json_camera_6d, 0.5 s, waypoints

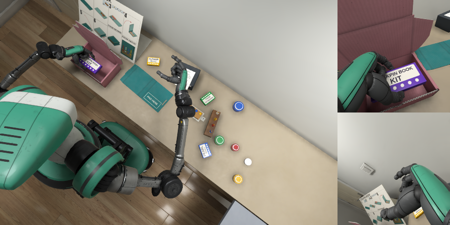R -9 -205 901, -76 -62 20, 65 -74 17, 55, tips 15 -1 124, 15 95 125, 6 43 74, -10 40 66, -22 40 59. L -433 -272 1126, 38 47 79, -60 78 -17, 35, tips 15 -12 124, 15 -79 125, 6 -45 63, -10 -43 56, -22 -42 51. Base. Camera 1162, 0 -23 -97
{"right": {"position": [-0.009, -0.205, 0.901], "rotation": [-0.040, -0.256, -0.966, 0.654, -0.738, 0.169], "gripper": 0.055, "thumb": [0.015, -0.001, 0.124], "index": [0.015, 0.095, 0.125], "middle": [0.006, 0.043, 0.074], "ring": [-0.010, 0.040, 0.066], "little": [-0.022, 0.040, 0.059]}, "left": {"position": [-0.433, -0.272, 1.126], "rotation": [0.700, 0.411, -0.584, -0.603, 0.778, -0.175], "gripper": 0.035, "thumb": [0.015, -0.012, 0.124], "index": [0.015, -0.079, 0.125], "middle": [0.006, -0.045, 0.063], "ring": [-0.010, -0.043, 0.056], "little": [-0.022, -0.042, 0.051]}, "base": [0.000, 0.000, 0.000]}

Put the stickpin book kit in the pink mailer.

{"right": {"position": [-0.007, -0.203, 0.901], "rotation": [-0.038, -0.255, -0.966, 0.654, -0.738, 0.169], "gripper": 0.056, "thumb": [0.015, -0.001, 0.124], "index": [0.015, 0.095, 0.125], "middle": [0.006, 0.043, 0.074], "ring": [-0.010, 0.040, 0.066], "little": [-0.021, 0.040, 0.060]}, "left": {"position": [-0.431, -0.271, 1.125], "rotation": [0.701, 0.413, -0.582, -0.603, 0.779, -0.174], "gripper": 0.019, "thumb": [0.016, -0.026, 0.122], "index": [0.016, -0.066, 0.124], "middle": [0.006, -0.045, 0.063], "ring": [-0.010, -0.044, 0.055], "little": [-0.021, -0.041, 0.052]}, "base": [0.001, 0.012, 0.005]}
